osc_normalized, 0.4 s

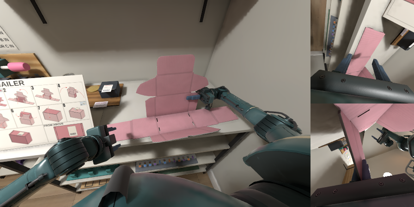R 501 -320 936, 7 100 1, -99 6 12, 3. L 383 80 891, 60 -29 -74, 79 12 60, 62. Base. Head -15 41. Camera 110 -22 1291, 72 -20 -66, -27 -96 0

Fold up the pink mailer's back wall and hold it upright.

[-0.168, 0.009, -0.103, -0.027, -0.408, 0.022, 1.00, -0.139, -0.238, -0.067, -0.291, 0.086, -0.082, 0.93, 0.000, 0.000, 0.000, 0.000, 0.000]
